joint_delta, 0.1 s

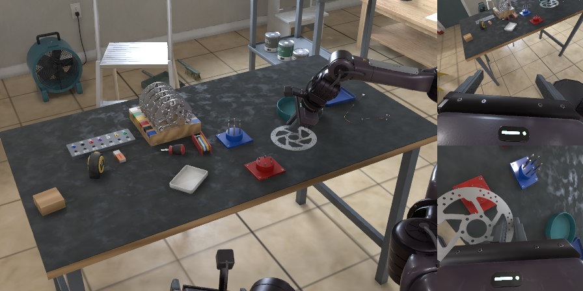R joints 89 43 -84 75 -68 -18 -112, 689 -256 126, 52 0 -86, 65 -65 39, 14. L joints 85 134 -69 113 -58 52 -137, 316 484 280, 67 -50 -55, -70 -68 -22, 110. Torso joints 649. Base. Camera -136 925 1008, 58 -60 -56, -72 -69 -1

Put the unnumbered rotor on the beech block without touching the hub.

R500496499493500502498486 L499496499498501498501500 B519505514
